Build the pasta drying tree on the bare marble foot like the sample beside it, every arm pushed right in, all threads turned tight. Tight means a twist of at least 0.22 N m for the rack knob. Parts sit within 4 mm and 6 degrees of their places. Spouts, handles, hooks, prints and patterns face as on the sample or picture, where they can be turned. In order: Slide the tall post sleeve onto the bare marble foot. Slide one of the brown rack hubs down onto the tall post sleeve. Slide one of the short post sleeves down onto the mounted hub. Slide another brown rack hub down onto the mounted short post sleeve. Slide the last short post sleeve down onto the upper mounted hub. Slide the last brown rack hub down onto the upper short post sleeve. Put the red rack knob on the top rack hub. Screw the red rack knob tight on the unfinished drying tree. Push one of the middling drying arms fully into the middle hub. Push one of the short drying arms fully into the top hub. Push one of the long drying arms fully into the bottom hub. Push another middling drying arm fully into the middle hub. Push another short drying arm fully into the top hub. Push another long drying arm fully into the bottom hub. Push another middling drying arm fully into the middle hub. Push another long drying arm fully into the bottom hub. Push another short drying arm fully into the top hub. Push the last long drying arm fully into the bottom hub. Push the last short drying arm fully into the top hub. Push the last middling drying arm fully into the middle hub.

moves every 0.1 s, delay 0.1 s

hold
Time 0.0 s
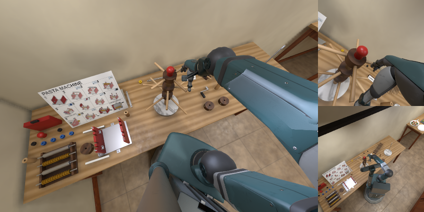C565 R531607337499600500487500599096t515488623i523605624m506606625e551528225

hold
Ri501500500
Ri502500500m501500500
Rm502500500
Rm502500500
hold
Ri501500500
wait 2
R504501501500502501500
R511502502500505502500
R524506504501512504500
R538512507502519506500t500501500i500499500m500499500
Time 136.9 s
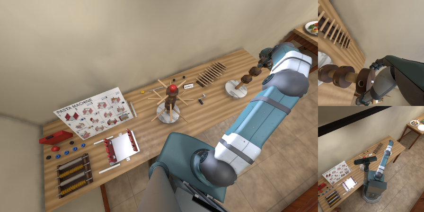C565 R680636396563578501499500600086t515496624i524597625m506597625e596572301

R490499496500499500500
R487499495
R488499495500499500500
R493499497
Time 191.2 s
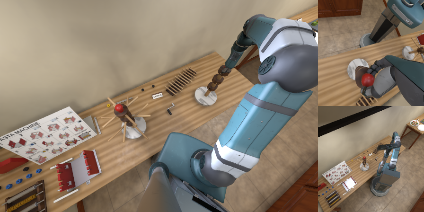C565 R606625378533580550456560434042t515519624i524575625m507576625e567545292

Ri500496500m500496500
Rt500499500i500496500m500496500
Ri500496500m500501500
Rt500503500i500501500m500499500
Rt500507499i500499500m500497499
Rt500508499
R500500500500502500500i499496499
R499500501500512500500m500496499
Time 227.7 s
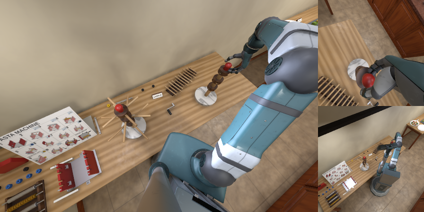C565 R607626378457580542557560444049t515515624i524578625m506578625e573547292

R500502498m500488500
R500502499t500511500i500489500m500489500
Rt501506499i499499500m500496498
Rt502522494i498494498m500490495
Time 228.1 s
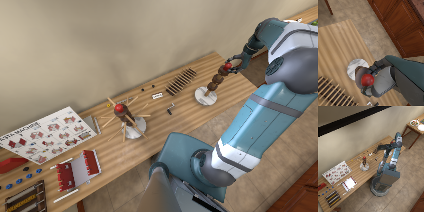C565 R607627378457580542557560444036t515519625i525569625m506571627e572546291

Rt504536488i497488496m500484493
Rt504540485i498484495m500481492
Rt504540485i498482495m499479492
hold
hold
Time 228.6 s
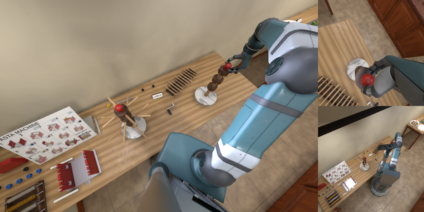C565 R607627378457580542557560444035t515521624i524569625m507572625e573546291

hold
R498502500500506500500
R498502500500512500500
R497501500500513500500
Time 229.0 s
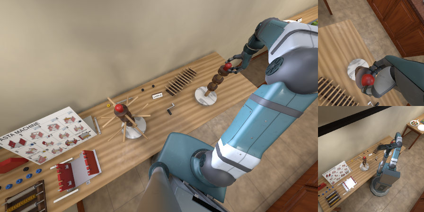C565 R607627378459580544555560442033t514521624i525567625m505572626e572546291

R497501500499513500500
R497501500499514500500t509539485m500478492
R497502500500515500500
R497502500500514500500
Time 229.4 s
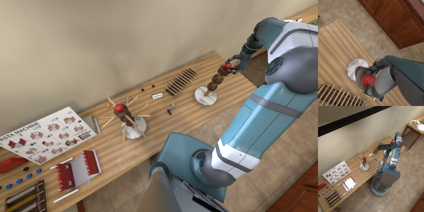C565 R607626378468580551542560432033t510522624i525566625m506572626e571546291

R498502501500513500500
R498502501500509500500
Rt512539485i496486495m499477491
hold
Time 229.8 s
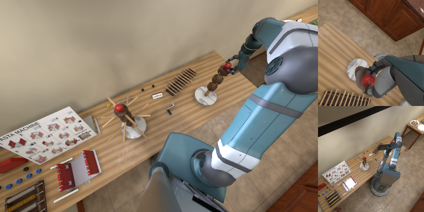C565 R607626378477580555530560426032t510522624i526565625m507573626e571545291

hold
R500500501500500500500
Rt513539485
hold
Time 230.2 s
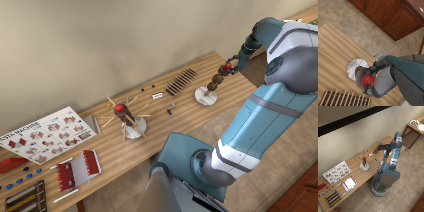C565 R607626378477580555530560426032t511522624i525566625m506573626e571545291

hold
R500500500500500500500
hold
hold
hold
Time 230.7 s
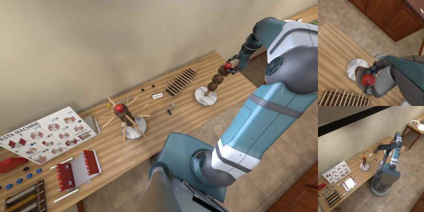C565 R607626378476580555531560426032t513523624i525566625m506573626e571545290

Rt509528491i497489496m499483494
Rt503508499i499497499m500495499
Rt500499500i500501500m500501500
Rt500497500i500504500m500504500
Rt500494500i500507500m500506500
Rt502491499i500512500m500510499
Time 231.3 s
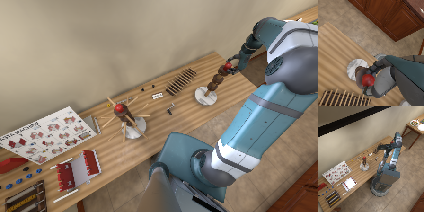C565 R607626378477580555530560426037t512520624i525569625m506575626e571545290

Rt502493500i499510500m500504499
Rt502498500i499505500m500500499
hold
Rt501502500
hold
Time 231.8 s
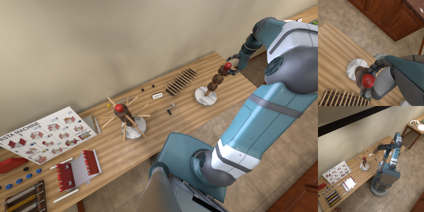C565 R607626378477580555530560426050t515514624i524578625m506579625e571545290

R499500501500501500500
R498499501501502500500
hold
hold
hold
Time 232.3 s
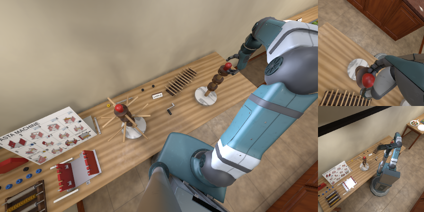C565 R607626378478580556529560425049t515515624i524578625m506579625e571545290

R501499500
R501495497500498500500
R499491493500495500500
R494495486500486500500
